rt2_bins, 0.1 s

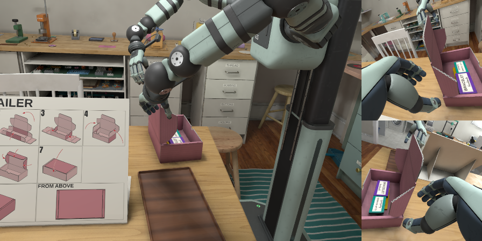R 507 -105 943, -44 25 -86, 39 92 6, 46, tips 12 10 104, 17 68 105, 3 69 105, -10 69 102. L 467 210 943, -37 -34 -86, -60 79 -6, 46, tips 13 -10 104, 17 -69 106, 4 -68 106, -10 -69 102. Base. Camera 514 985 1271, -12 -90 -41, -99 10 6

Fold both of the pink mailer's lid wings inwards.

0 129 129 128 127 134 123 109 128 128 128 128 128 128 128 128 128 128 128 128 129 128 128 127 132 133 109 128 128 128 128 128 128 128 128 128 128 128 128 128 128 128
